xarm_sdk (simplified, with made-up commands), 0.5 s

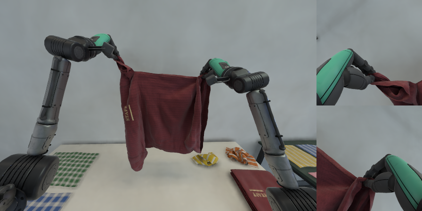R 618 -218 1515, 88 12 -45, 45 7 89, 0, tips 15 42 125, 22 55 127, 2 50 126, -13 47 122, -27 49 109. L 620 193 1600, 88 -13 -46, -45 7 -89, 0, tips 14 -40 124, 23 -52 126, 5 -52 126, -12 -46 122, -27 -48 109. Base. Head 0 20. Camera 94 0 1554, 94 0 -35, 0 -100 0
right.set_servo_cartesian([618.4, -217.7, 1514.8, 117.0, 0.3, 98.2])
right.set_gripper_position(0)
right.move_thumb(15.4, 42.4, 125.1)
right.move_index(21.7, 54.9, 126.8)
right.move_middle(2.0, 49.6, 126.4)
right.move_ring(-12.9, 46.5, 122.0)
right.move_little(-27.2, 49.2, 109.5)
left.set_servo_cartesian([620.4, 192.6, 1599.8, -117.3, 0.2, -98.8])
left.set_gripper_position(0)
left.move_thumb(14.1, -40.1, 124.3)
left.move_index(22.8, -52.0, 126.2)
left.move_middle(5.5, -52.0, 126.1)
left.move_ring(-12.4, -46.5, 121.8)
left.move_little(-27.1, -48.4, 109.1)
base.move(0.0, 0.0, 0.0)
head.move(0.0, 20.2)

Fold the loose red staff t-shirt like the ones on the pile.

right.set_servo_cartesian([618.3, -218.0, 1515.1, 117.0, 0.3, 98.1])
right.set_gripper_position(3)
right.move_thumb(19.8, 79.3, 105.1)
right.move_index(19.1, 31.7, 116.3)
right.move_middle(4.5, 38.0, 119.9)
right.move_ring(-12.9, 47.3, 122.0)
right.move_little(-27.5, 49.6, 109.5)
left.set_servo_cartesian([620.2, 192.6, 1600.1, -117.3, 0.3, -98.9])
left.move_thumb(19.3, -75.9, 105.5)
left.move_index(18.9, -29.9, 115.7)
left.move_middle(5.0, -39.7, 119.5)
left.move_ring(-12.4, -46.4, 121.8)
head.move(0.0, 20.1)
